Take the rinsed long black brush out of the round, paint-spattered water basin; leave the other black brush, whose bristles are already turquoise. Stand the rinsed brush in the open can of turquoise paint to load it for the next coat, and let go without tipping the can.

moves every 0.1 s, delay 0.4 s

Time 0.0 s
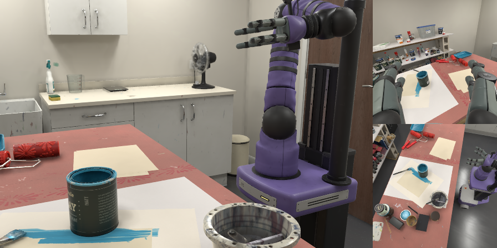C513 R538503494402515489491512599126t518426647i518574647m482574647r482426647e587486583

hold
R500501495501499498500t500506500i500494500m500494500r500506500
R499504487503497496500t500512500i500489500m500489500r500511500
R497508477506494493500t500511500i500489500m500489500r500511500
R496512468509491489500t500509499i500490499m500490499r500510499
R496516460511489487500t500506500i500489500m500489500r500511500
R496519455512488487500t500505500i500489500m500489500r500511500
R497520453512487487500t500505500i500488500m500488500r500512500
R497520453511486487500t500507500i500489500m500489500r500511500
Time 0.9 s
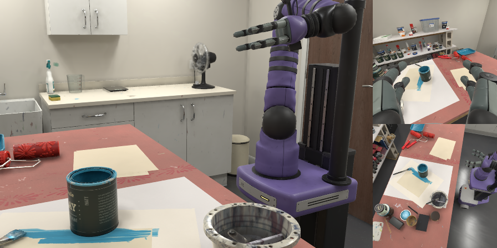C513 R537506485405526483484504599105t518439647i518560647m482560647r482440647e585484578

R497521453510485488500t500508500i500489500m500489500r500511500
R497523453510485490500t500508500i500490500m500490500r500510500
R497524453509485491500t500509500i500495500m500495500r500505500
R496524454508485491500t500509500i500496500m500496500r500504500
R496525455508486492500t500509500
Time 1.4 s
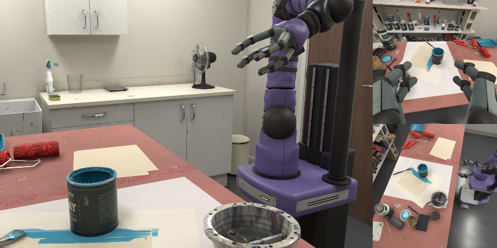C513 R536518459420553470459490591077t518450647i518543647m482543647r482457647e580481560

R496526455508486493500t500503500i500490499m500490499r500510499
R496527454507486494500t500512498i500477495m500477495r500523495
R496527456506486495500t500504499i500496499m500496499r500504499
R496528457506487496500t500499500i500509501m500509501r500491501
R495529457505487497500
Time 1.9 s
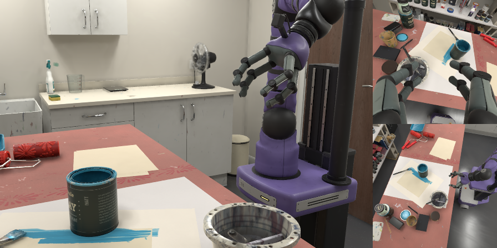C513 R535531436437568463437484576058t518462647i518536647m482536647r482464647e576480544

R493531458504488497500i500508501m500508501r500492501
R492532460504489498500
R491532464504490500500
R490530471503492501500e491517471
R492523480501494501500
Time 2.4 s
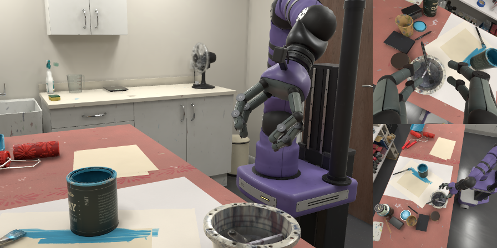C513 R533547411453578458419481556054t518464646i518535646m482535646r482465646e570486521

R494516487500497500500
R495509494500499500500
R498503498
hold
hold
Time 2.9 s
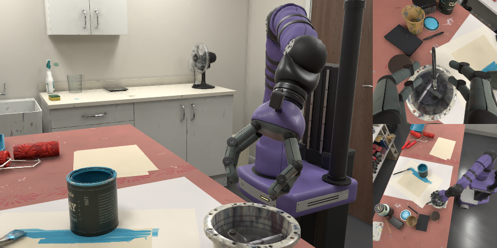C513 R528563394459581457412479543056t518464646i518536646m482536646r482464646e563496502

R500501499i500499500m500499500r500501500
R497506495t500506500i500494500m500494500r500506500
R493513490t500512500i500488500m500488500r500512500
R490519488499500501500t500512500i500488500m500488500r500512500
R489522487t500503499i500495499m500495499r500505499
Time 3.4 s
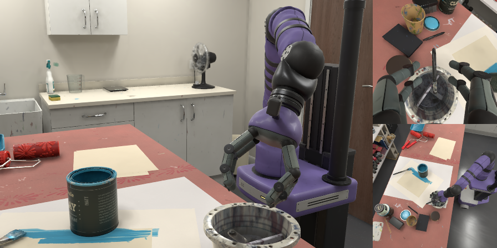C513 R527564394459580457412479542056t518464646i518536646m482536646r482464646e563496502

R490520488t500501500i500499500m500499500r500501500
R491517490t500502500i500498500m500498500r500502500
R493512494t500506499i500492498m500492498r500508498
R495508496t500503500i500496500m500496500r500504500
R497504498i500499500m500499500r500501500
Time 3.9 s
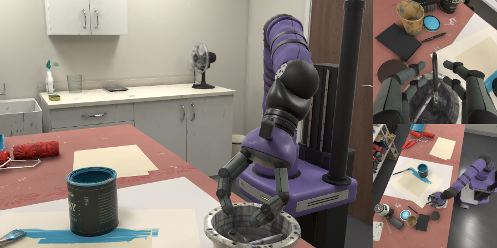C513 R523573388459580456412478543034t518474646i518525646m482525646r482475646e561501496

Rt500503499i500495499m500495499r500505499
Rt500499501i500501501m500501501r500499501
Rt500502499i500496499m500496499r500504499
Rt500500501i500501501m500501501r500499501
Rt500504501i500497501m500497501r500503501
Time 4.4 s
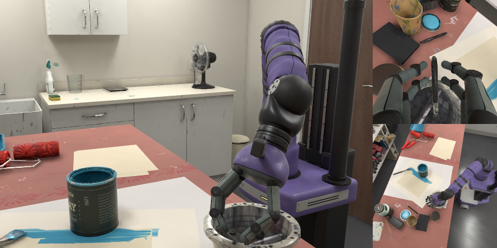C513 R520578385459580456412478543024t518479646i518520646m482520646r482480646e558505492

R500500500t500503501r500503501
Rt500505500i500496500m500496500r500504500
Rt500506500i500495500m500495500r500505500
Rt500505500i500495500m500495500r500505500
Rt500505500i500495500m500495500r500505500
Rt500505500i500495500m500499500r500501500
Rt500502499i500497499m500496498r500503499
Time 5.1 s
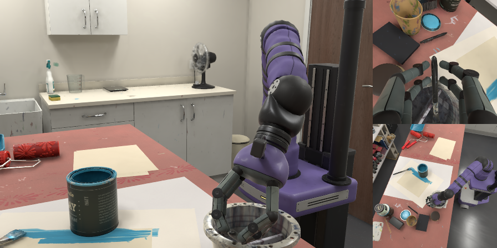C513 R520578385459580456412478543016t518483647i518516647m482516647r482484647e558505492

Rt500505497i500492496m500490496r500508496
Ri500490495m500489496r500509496
Ri500492497m500491497
Ri500494498
Ri500496499m500492497r500509497
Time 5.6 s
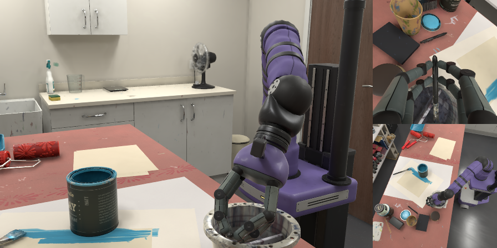C513 R520578385459580456412478543007t518489647i518512647m482513647r482488647e558505492

Ri500495498r500508497
hold
Rm500493497
Rt500499500i500499499m500496498r500504498
Rt500494501i500505500m500502499r500498499
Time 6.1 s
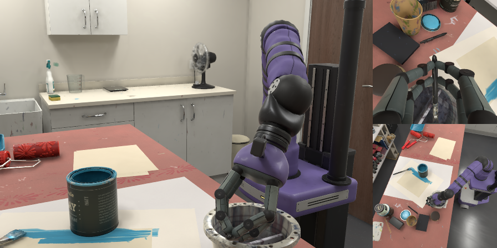C513 R520578385459580456412478543000t518493645i518508645m482511646r482489646e558505492

Rt500490502i500509501m500506500r500494500
Rt500491502i500509502m500506501r500494501
Rt500495501m500505501r500495501
hold
R500501499i500501500m500501500r500499500
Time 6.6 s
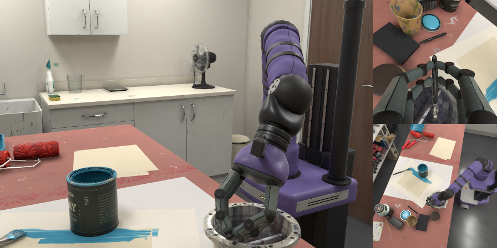C513 R520578385459580456412478543005t518489645i518510645m482512646r482488646e558505492

R499502499
R499501499
hold
hold
hold
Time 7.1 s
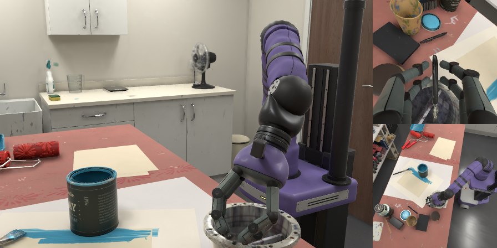C513 R520579385459580456412478543019t518482647i518517647m482518647r482482647e558505492

R500500499503501498500
R499501499506502496500t500503500i500497500m500497500r500503500
Rt500505500i500495500m500495500r500505500
Rt500505500i500495500m500495500
Rt500505500i500495500m500495500r500505500
R500499500501500500500t500505500i500495500m500495500r500505500
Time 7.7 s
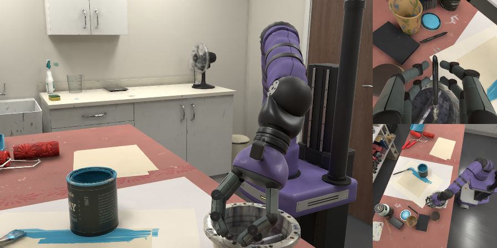C513 R520579385459581457412478543019t518482647i518518647m482518647r482482646e558506491

Rt500502499i500498499m500498499r500502499
R500500500500500500500t500504497i500492496m500493496r500506497
Rt500506497i500490495m500490495r500508496
Rm500491497
Rt500505498i500492497m500492497
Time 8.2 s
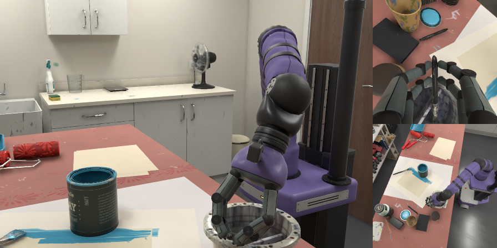C513 R520579384461584462412479543009t518488647i518513648m482513648r482487647e556508489

hold
hold
R500492498
R499483495
R498473494499501500500
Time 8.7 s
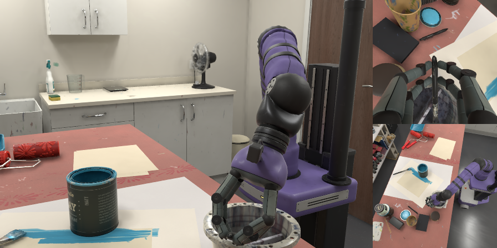C513 R520579384461584461412479543007t518489646i518512646m482512646r482488646e556508489

R496464494499502501500e495502499
R493456497498504502500
R488452501496507503500
R482451507494509504500
R475455513494511505500
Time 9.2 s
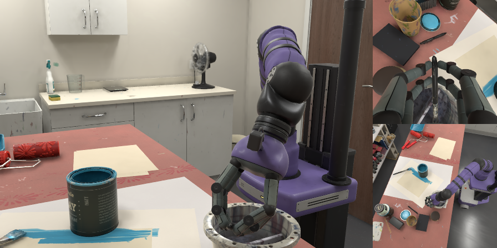C513 R519573383461583461412479544007t518489646i518512646m482512646r482488646e556509489

R468462518494512505500
R464468520493511505500
R460474523494510505500
R457479524494510505500
R455485524495509504500
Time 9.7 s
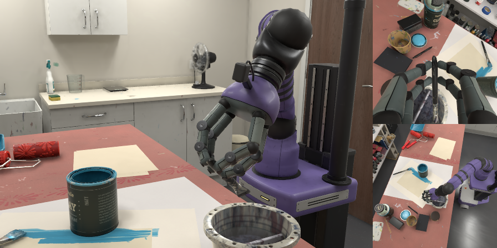C513 R510547385450578461421478557007t518489646i518512646m482512646r482488646e555506491

R454488524496508504500
R453490523496507503500e491497509
R453493523496507503500e490499507
R452494523496506503500e486501507
R451496523496505503500
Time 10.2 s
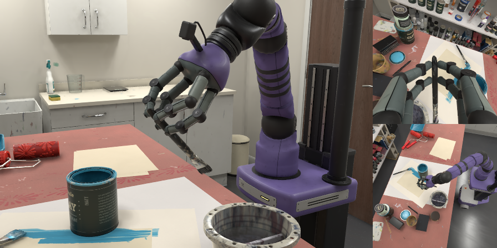C513 R485533398436568464436479574007t518489646i518512646m482512646r482488646e550501500

R451498522497505502500
R451499521498505502500
R450501520498504502500
R451502520498503502500
R455502518498503502500
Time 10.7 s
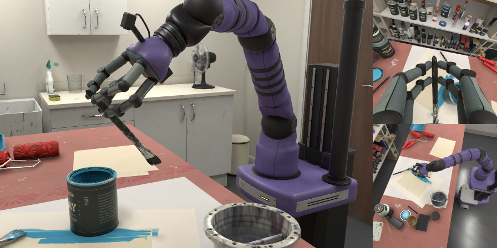C513 R461530410429562467446482582007t518489646i518512646m482512646r482488646e545501503

R462503515498502501500
R472503510
R481502507
R491501503500501501500
hold
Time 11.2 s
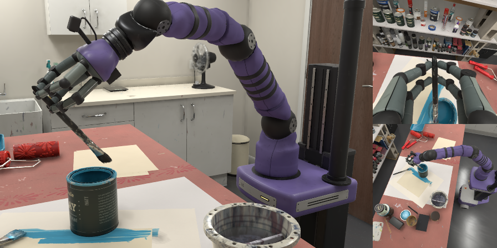C513 R432531421425559470453484587007t518489646i518512646m482512646r482488646e529509504

hold
hold
hold
hold
hold
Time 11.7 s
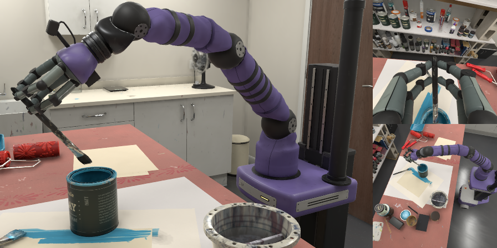C513 R425532424424558471454484587007t518489646i518512646m482512646r482488646e526512504

R501499500
hold
hold
hold
R502508502
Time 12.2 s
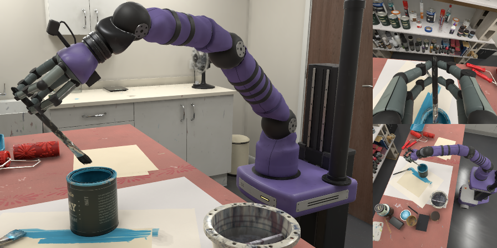C513 R425532424424558471454484587007t518489646i518512646m482512646r482488646e526512504

R505518505500499500500
R508527508
R511533510500499501500
R512536510
R513536510500499500500
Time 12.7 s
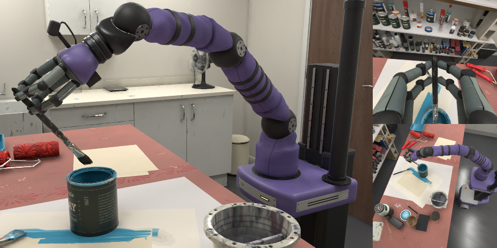C513 R426534424424558470454484587007t518489646i518512646m482512646r482488646e528509506

R512536510
R511534510
R509527508
R507519505
R505513504
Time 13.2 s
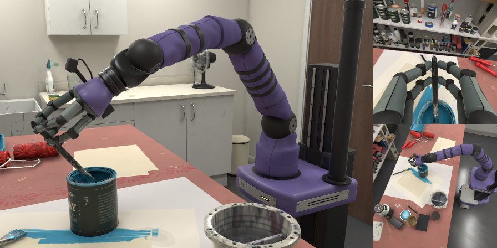C513 R431553429424557469452484586007t518489646i518512646m482512646r482488646e535502509

R503509503
R502504501
R501502501
hold
hold
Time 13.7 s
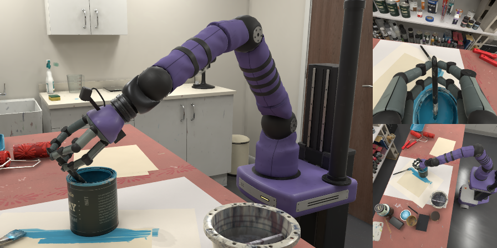C513 R435564433424557469452484586007t518489646i518512646m482512646r482488646e538501508

Rt500503499i500494498m500494498r500506498
Rt500501499i500498499m500498499r500502499
Rt500499500i500501500m500501500r500499500
Rt500499500i500501500m500501500r500499500
Rt500498500i500502500m500502500r500498500
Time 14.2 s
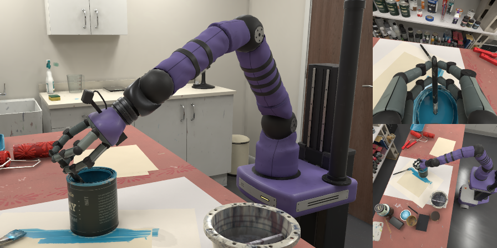C513 R436565433424557469452484586007t518489646i518512646m482512646r482488646e539501507

Rt500498500i500502500m500502500r500498500
Rt500498500i500502500m500502500
Ri500502500m500502500
R501499500t500497500i500503500m500503500r500498500
R505495502t500492500i500508500m500508500r500492500
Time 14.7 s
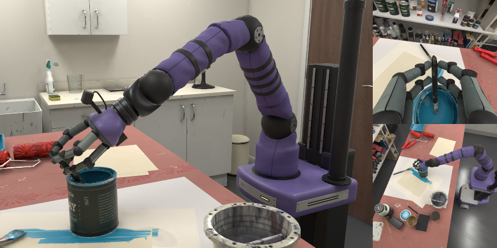C513 R436566433424557469452484586011t518486646i518514646m482514647r482486646e539501507

R512490505t500487500i500513500m500513500r500487500
R519483508t500486500i500514500m500514500r500485500
R524478510i500510500m500510500
R526474510
R526471510
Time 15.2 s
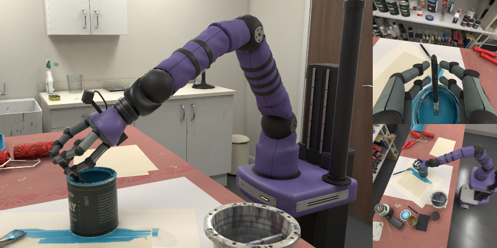C513 R436565433424557469452484586020t518482646i518518646m482518647r482482646e539500508

R523471509m500501500
R519474508
R513480506
R508486504
R504493501
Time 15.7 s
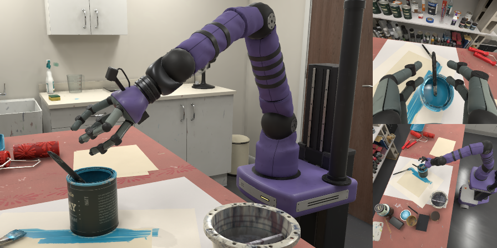C513 R450551439424557469452484586048t518468646i518532647m482532647r482467646e551490520

hold
hold
hold
hold
hold
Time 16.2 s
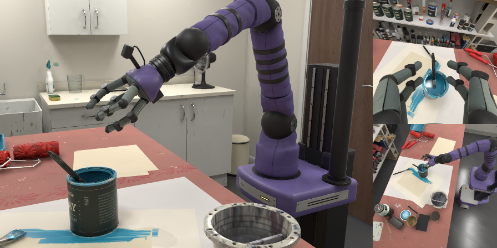C513 R455543441424557469452484586048t518468646i518532647m482532647r482467646e554488524

hold
R499499501
hold
hold
hold
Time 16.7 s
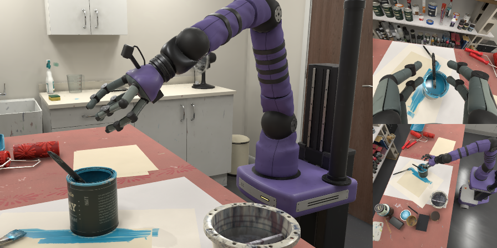C513 R455543441424557469452484586048t518468646i518532647m482532647r482467646e554488524

hold
hold
hold
hold
hold
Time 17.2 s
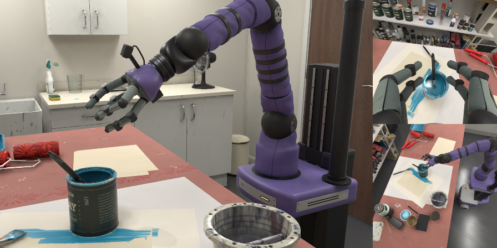C513 R455543441424557469452484586048t518468646i518532647m482532647r482467646e554488524

hold
hold
hold
hold
hold
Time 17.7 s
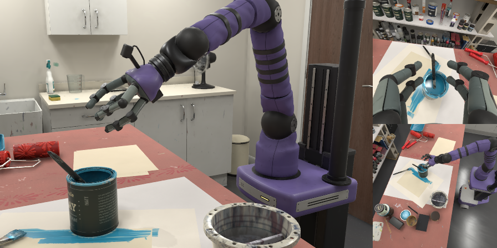C513 R455543441424557469452484586048t518468646i518532647m482532647r482467646e554488524

hold
hold
hold
hold
hold
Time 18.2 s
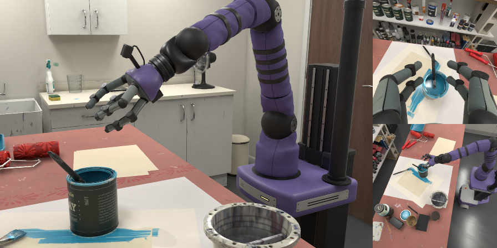C513 R455543441424557469452484586048t518468646i518532647m482532647r482467646e554488524

done
